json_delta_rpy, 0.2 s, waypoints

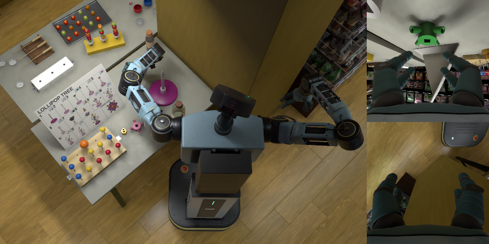R 276 -386 242, 0 0 -100, 0 100 0, 112, tips 19 -66 131, 19 66 131, -19 66 131, -19 -66 131. L 485 431 86, -29 67 -68, -92 -40 0, 56, tips 18 36 131, 19 -36 131, -19 -36 131, -19 36 131. Base. Camera -493 187 1897, 37 -2 -93, 1 -100 3

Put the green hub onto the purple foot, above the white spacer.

{"right": {"position": {"x": 0.1, "y": 0.0, "z": 0.0}}, "left": {"position": {"x": -2.2, "y": 8.7, "z": -32.5}, "rotation": {"roll": 0.0, "pitch": 0.1, "yaw": -0.5}, "thumb": {"thumb_x": 0.0, "thumb_y": 0.2, "thumb_z": 0.0}, "index": {"index_x": 0.0, "index_y": -0.3, "index_z": 0.0}, "middle": {"middle_x": 0.0, "middle_y": 0.2, "middle_z": 0.0}}}
